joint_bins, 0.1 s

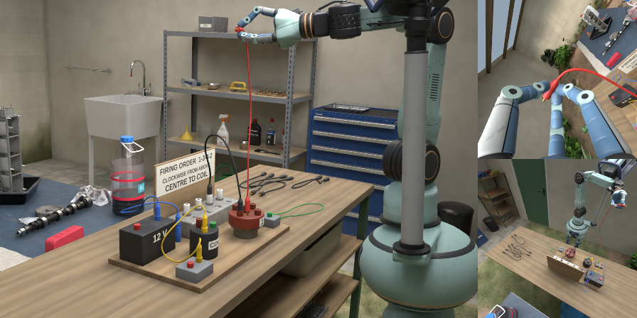R joints -68 -17 111 -89 58 -86, 369 299 1491, 97 17 -14, -15 1 -99, 5, tips 0 -22 146, 5 2 147, -5 2 147. Torso joints 311. Base. Camera -287 1454 1491, 48 -84 -24, -86 -50 3

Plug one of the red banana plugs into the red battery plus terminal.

127 140 121 122 127 123 35 128 128 128 128 128 128 128 128 128 128 128 128 128
